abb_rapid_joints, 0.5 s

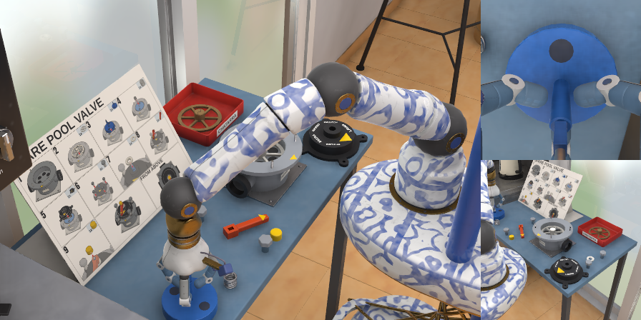R joints -58 50 -2 72 1 58 -2, 377 477 48, 0 -1 -100, 54 84 -1, 25, tips 0 -21 132, 18 10 133, -18 10 133. Torso joints 489. Base. Camera -188 1262 1195, 38 -66 -64, -87 -49 0
MoveAbsJ [-57.9,49.7,-2.2,72.4,1.5,58.4,-1.9], vmax, fine, tool0;
g_MoveTo 25.5;
Set_thumb [0.0,-20.9,132.3];
Set_index [18.0,10.3,132.7];
Set_middle [-17.8,10.4,132.8];
Set_torso [489.5];
Set_base [0.0,0.0,0.0];

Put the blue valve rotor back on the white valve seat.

MoveAbsJ [-57.9,50.2,-2.2,72.7,1.5,57.4,-1.9], vmax, fine, tool0;
g_MoveTo 0.0;
Set_thumb [0.0,-12.9,132.4];
Set_index [10.3,6.6,132.8];
Set_middle [-8.6,5.1,132.4];
Set_base [0.0,-0.1,0.0];
